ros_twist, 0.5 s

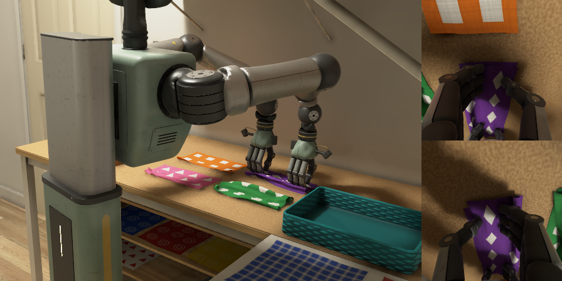R 616 -151 800, -3 0 -100, -100 -4 3, 31, tips 0 -27 146, 23 22 147, 0 22 147, -23 22 147. L 606 22 800, -3 0 -100, 100 4 -3, 31, tips 0 26 145, 23 -22 147, 0 -22 146, -23 -22 146. Base. Camera -649 -1022 1373, 66 69 -28, 73 -69 3

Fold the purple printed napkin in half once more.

right_twist: {linear: {x: -0.011, y: -0.001, z: 0.000}, angular: {x: 0.00, y: 0.00, z: 0.00}}
right_gripper: {position: 0.007}
right_thumb: {thumb_x: 0.000, thumb_y: 0.019, thumb_z: -0.009}
right_index: {index_x: 0.000, index_y: -0.010, index_z: -0.004}
right_middle: {middle_x: 0.000, middle_y: -0.008, middle_z: -0.004}
right_ring: {ring_x: 0.000, ring_y: -0.009, ring_z: -0.004}
left_twist: {linear: {x: -0.012, y: 0.000, z: 0.000}, angular: {x: 0.00, y: 0.00, z: 0.00}}
left_gripper: {position: 0.007}
left_thumb: {thumb_x: 0.000, thumb_y: -0.017, thumb_z: -0.008}
left_index: {index_x: 0.000, index_y: 0.005, index_z: -0.004}
left_middle: {middle_x: 0.000, middle_y: 0.006, middle_z: -0.004}
left_ring: {ring_x: 0.000, ring_y: 0.006, ring_z: -0.004}
cmd_vel: {linear: {x: 0.000, y: 0.000}, angular: {z: 0.000}}
